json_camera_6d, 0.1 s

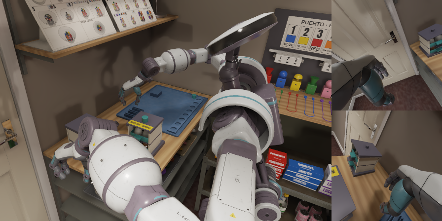R -213 -50 1488, -6 86 51, -100 -3 -7, 52, tips 22 22 153, 33 94 155, 9 94 155. L -305 217 832, -6 86 51, 95 20 -22, 60, tips 21 -18 153, 30 -98 155, 6 -98 155. Base. Camera 931, 5 -86 -51
{"right": {"position": [-0.213, -0.050, 1.488], "rotation": [0.041, 0.511, -0.859, -0.997, -0.030, -0.065], "gripper": 0.052, "thumb": [0.022, 0.022, 0.153], "index": [0.033, 0.094, 0.155], "middle": [0.009, 0.094, 0.155]}, "left": {"position": [-0.305, 0.217, 0.832], "rotation": [0.290, -0.475, 0.831, 0.955, 0.202, -0.218], "gripper": 0.060, "thumb": [0.021, -0.018, 0.153], "index": [0.030, -0.098, 0.155], "middle": [0.006, -0.098, 0.155]}, "base": [0.000, 0.000, 0.000]}

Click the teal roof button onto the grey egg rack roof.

{"right": {"position": [-0.178, -0.059, 1.529], "rotation": [-0.089, 0.507, -0.857, -0.994, -0.093, 0.049], "gripper": 0.052, "thumb": [0.022, 0.022, 0.153], "index": [0.033, 0.094, 0.155], "middle": [0.009, 0.094, 0.154]}, "left": {"position": [-0.305, 0.218, 0.833], "rotation": [0.290, -0.473, 0.832, 0.955, 0.201, -0.219], "gripper": 0.060, "thumb": [0.021, -0.018, 0.153], "index": [0.030, -0.098, 0.155], "middle": [0.006, -0.099, 0.154]}, "base": [0.000, 0.000, 0.000]}
